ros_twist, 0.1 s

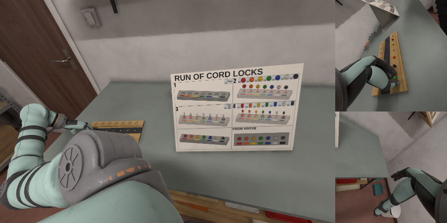R 428 -185 278, -1 0 -100, 100 0 -1, 81, tips 13 -10 103, 18 89 104, 3 90 105. L -94 645 24, 0 0 -100, -99 11 0, 12, tips 12 -27 104, 20 -52 105, 5 -52 105. Base. Head 62 39. Camera 104 77 517, 26 69 -68, 88 -46 -13

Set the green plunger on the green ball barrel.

right_twist: {linear: {x: 0.000, y: 0.000, z: 0.000}, angular: {x: 0.00, y: 0.00, z: 0.00}}
right_gripper: {position: 0.081}
right_thumb: {thumb_x: 0.000, thumb_y: 0.000, thumb_z: 0.000}
right_index: {index_x: 0.000, index_y: 0.000, index_z: 0.000}
right_middle: {middle_x: 0.000, middle_y: 0.000, middle_z: 0.000}
left_twist: {linear: {x: 0.000, y: 0.000, z: 0.000}, angular: {x: 0.00, y: 0.00, z: 0.00}}
left_gripper: {position: 0.003}
left_thumb: {thumb_x: 0.000, thumb_y: 0.000, thumb_z: 0.000}
left_index: {index_x: 0.000, index_y: 0.000, index_z: 0.000}
left_middle: {middle_x: 0.000, middle_y: 0.000, middle_z: 0.000}
cmd_vel: {linear: {x: 0.000, y: 0.000}, angular: {z: 0.00}}
head: {pan: 0.00, tilt: 0.00}
